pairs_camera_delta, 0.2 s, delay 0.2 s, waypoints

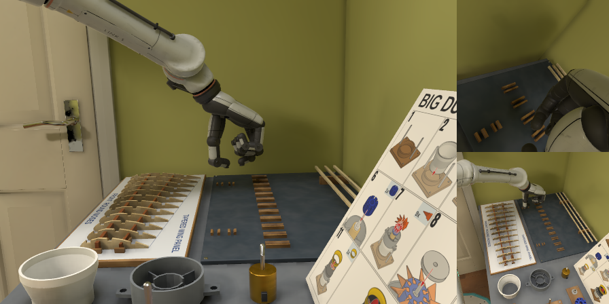R 19 38 994, 2 98 20, 88 -11 46, 13, tips 24 40 155, 25 86 157, 9 62 105, -14 57 94, -30 55 85. Base. Camera 288, -3 -98 -19

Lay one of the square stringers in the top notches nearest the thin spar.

position x=+40 y=+3 z=-20 rotation rx=+0.2 ry=+16.7 rz=+2.3 grip=-10 thumb thumb_x=+1 thumb_y=+10 thumb_z=-3 index index_x=+2 index_y=-10 index_z=-4 middle middle_x=+0 middle_y=+0 middle_z=-3 ring ring_x=+0 ring_y=+0 ring_z=-3 little little_x=+0 little_y=+0 little_z=-2 | base forward=+0 left=+0 turn_left=+0.0
